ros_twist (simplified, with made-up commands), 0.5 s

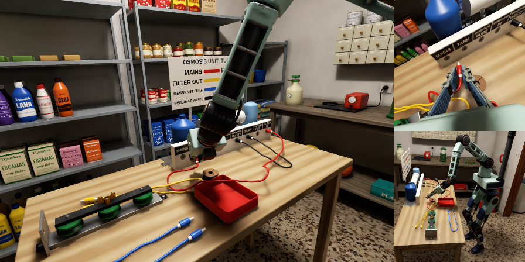R 627 33 71, 62 -40 -68, -53 -85 1, 14. Camera 182 513 379, 64 -70 -30, -75 -66 -4

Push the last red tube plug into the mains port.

twist: {linear: {x: 0.019, y: 0.014, z: -0.012}, angular: {x: 0.01, y: -0.02, z: 0.54}}
gripper: {position: 0.000}
